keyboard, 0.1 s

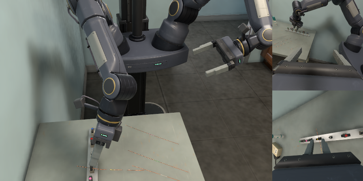R -114 581 413, -33 87 -37, -3 38 93, 26. L 236 455 727, -93 34 -15, -20 -14 97, 110. Camera 1494, 0 63 78, 100 -1 0

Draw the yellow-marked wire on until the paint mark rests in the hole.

R> a11 f5 s3 k1 q1 j2
